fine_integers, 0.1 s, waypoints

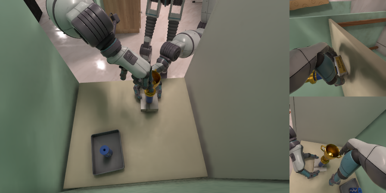R 761 17 236, 0 0 -100, 22 98 0, 71, tips 22 -6 154, 21 117 156, 9 54 93. L 694 56 30, 84 25 -48, -28 96 1, 81, tips 20 -7 153, 29 -111 155, 5 -106 155. Base. Camera 1065 111 723, -46 -10 -88, -24 97 2
76115,1729,23606,3444,31191,31,7147,2154,-648,15356,2124,11665,15630,871,5413,9254,69388,5613,2986,-2912,20541,1848,8089,2039,-730,15295,2850,-11122,15480,453,-10594,15451,0,0,0

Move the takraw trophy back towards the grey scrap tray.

74831,6062,23493,51,31401,-8,6070,2155,651,15363,2127,12341,15519,872,5483,9210,69421,5610,2564,-2945,20595,1853,6640,2666,-3937,14997,2883,-8879,15368,597,-9714,15311,4,-2,2
